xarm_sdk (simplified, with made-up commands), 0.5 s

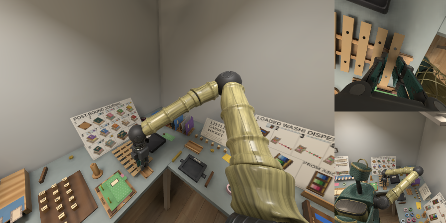R 557 -118 46, 1 1 -100, -94 -35 -1, 23. Base. Head -29 30. Camera 130 -45 635, 76 -42 -50, -49 -87 0
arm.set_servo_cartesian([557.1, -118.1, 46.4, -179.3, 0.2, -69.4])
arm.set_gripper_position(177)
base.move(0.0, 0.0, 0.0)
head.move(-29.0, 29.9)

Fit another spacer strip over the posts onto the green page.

arm.set_servo_cartesian([526.5, -30.6, 120.4, -185.9, 2.8, -27.4])
arm.set_gripper_position(136)
